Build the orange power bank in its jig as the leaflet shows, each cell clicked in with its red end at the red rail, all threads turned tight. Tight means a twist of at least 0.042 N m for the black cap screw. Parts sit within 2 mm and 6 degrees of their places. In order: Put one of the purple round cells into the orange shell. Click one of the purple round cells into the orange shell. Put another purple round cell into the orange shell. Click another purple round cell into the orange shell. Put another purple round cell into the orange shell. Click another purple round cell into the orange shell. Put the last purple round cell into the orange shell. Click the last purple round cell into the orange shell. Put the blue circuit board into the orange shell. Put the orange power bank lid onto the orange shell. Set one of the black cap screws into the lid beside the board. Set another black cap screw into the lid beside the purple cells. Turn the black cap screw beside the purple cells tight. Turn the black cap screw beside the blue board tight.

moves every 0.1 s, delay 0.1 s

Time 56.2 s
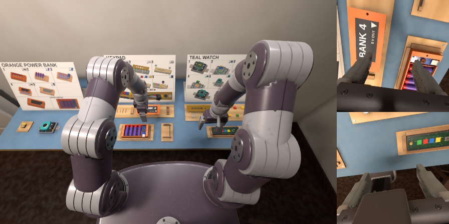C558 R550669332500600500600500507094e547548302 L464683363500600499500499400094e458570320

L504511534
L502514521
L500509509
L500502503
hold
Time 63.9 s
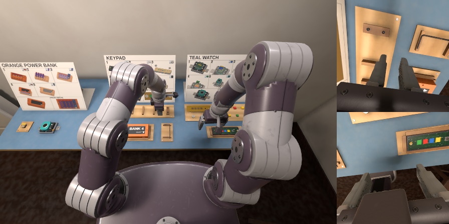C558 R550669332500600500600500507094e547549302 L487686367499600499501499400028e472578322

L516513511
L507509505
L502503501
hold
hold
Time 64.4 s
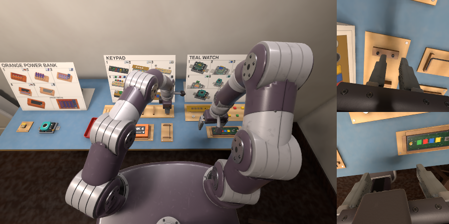C558 R550669332500600500600500507094e547549302 L496691373500600500501500400028e477587325

hold
hold
L499499500
hold
hold
L499499499
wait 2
L499506499500500500490
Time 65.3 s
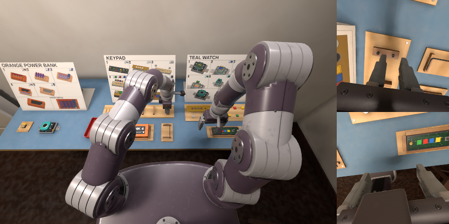C558 R550669332500600500600500507094e547549302 L495691373500600500501500400028e477587325

L498512499
L498512499
L499509499
L500505499
L500502499
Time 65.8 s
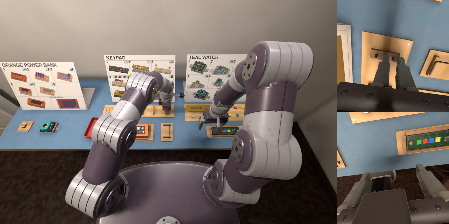C558 R550669332500600500600500507094e547549302 L495696373500600500501500400018e477591326

L499501499
hold
hold
L500499499500500500482
hold
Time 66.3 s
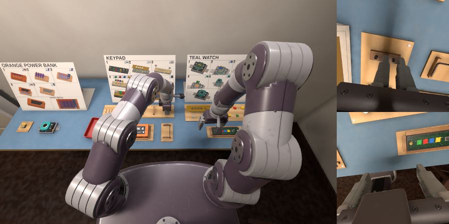C558 R550669332500600500600500507094e547549302 L495697373500600500501500400018e477592326

hold
hold
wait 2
L499494499
L498488498500499500500
L494482494500491500500
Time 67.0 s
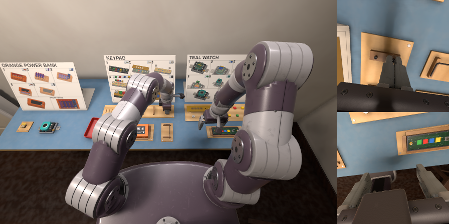C558 R550669332500600500600500507094e547549302 L495696373500600500501500400006e477591326

L489478487500482500500
L479478475500474500500
L469482464500470500500
L464487458499469500500
L463492456499468500500
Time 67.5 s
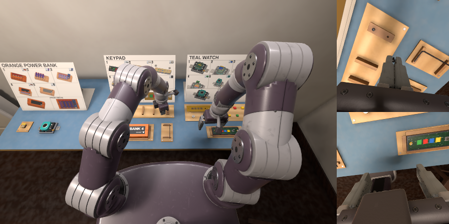C558 R550669332500600499600500507094e547549302 L486686363500600501537501407006e472576320

L462497456499468500500
L464501458499469500500
L472506467499474500500
L480508477499479501500
L489506487499488501500
